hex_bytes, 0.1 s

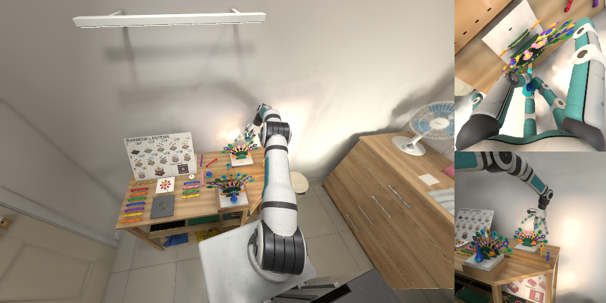R 146 769 814, -32 95 1, -13 -5 99, 2, tips 0 -7 146, 97 -32 141, 7 7 147, -7 8 147, -104 -34 137. Base. Camera 938, 0 74 67, 100 0 0

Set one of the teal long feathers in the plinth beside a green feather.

8037F58217F57DE7DBFFF800800800800800800800800800800800800800800800800800800
